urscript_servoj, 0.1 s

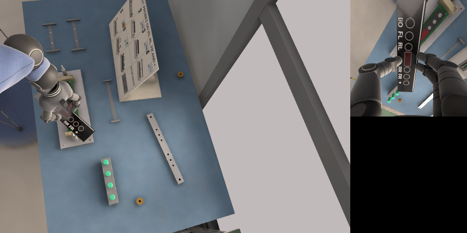R joints 129 54 -124 127 -78 17 104, 598 -334 1023, -1 -1 -100, 59 81 -1, 34, tips 0 -28 176, 15 28 178, -15 28 178. Torso joints 650. Base. Camera 876 -682 2002, 13 36 -93, 99 6 16
servoj([2.2582, 0.9503, -2.1559, 2.2186, -1.3545, 0.2988, 1.8133])
rq_move(198)
set_thumb([0.000, -0.028, 0.176])
set_index([0.015, 0.028, 0.178])
set_middle([-0.015, 0.028, 0.178])
set_torso([0.650])
set_base([0.000, 0.000, 0.0000])

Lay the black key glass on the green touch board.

servoj([2.2373, 0.9234, -2.1259, 2.2436, -1.3418, 0.2929, 2.0731])
rq_move(223)
set_thumb([0.000, -0.018, 0.172])
set_index([0.015, 0.020, 0.176])
set_middle([-0.015, 0.020, 0.176])
set_base([0.000, 0.000, -0.0005])
